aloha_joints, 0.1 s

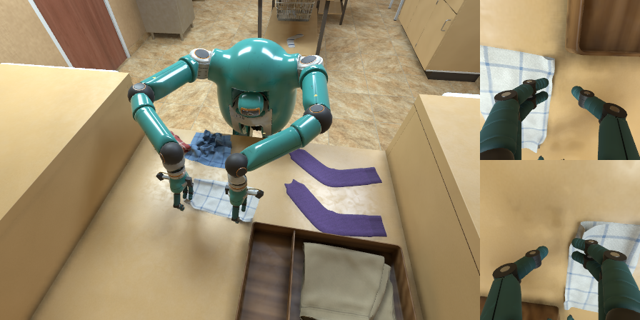R joints 101 51 -83 78 91 -76 -131, 599 -163 72, 15 1 -99, -99 0 -15, 36, tips 0 -27 146, 12 26 147, -12 26 147. L joints 105 33 -84 64 -89 78 54, 610 47 73, 16 1 -99, 99 0 16, 35, tips 0 27 146, 12 -25 147, -12 -26 147. Torso joints 459. Base. Camera 1015 179 878, -62 -17 -77, -21 98 -5
[1.839, 0.571, -1.472, 1.125, -1.547, 1.358, 0.949, 0.28, 0.000, 0.027, 0.146, 0.012, -0.025, 0.147, -0.012, -0.026, 0.147, 1.755, 0.885, -1.449, 1.368, 1.587, -1.328, -2.279, 0.29, 0.000, -0.027, 0.146, 0.012, 0.026, 0.147, -0.012, 0.026, 0.147, 0.459, 0.000, 0.000, 0.000]

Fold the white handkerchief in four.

[1.843, 0.593, -1.468, 1.166, -1.541, 1.369, 0.898, 0.28, 0.000, 0.026, 0.146, 0.012, -0.025, 0.147, -0.012, -0.026, 0.147, 1.743, 0.918, -1.450, 1.434, 1.574, -1.319, -2.242, 0.29, 0.000, -0.027, 0.146, 0.012, 0.025, 0.147, -0.012, 0.025, 0.147, 0.459, 0.000, 0.000, 0.000]
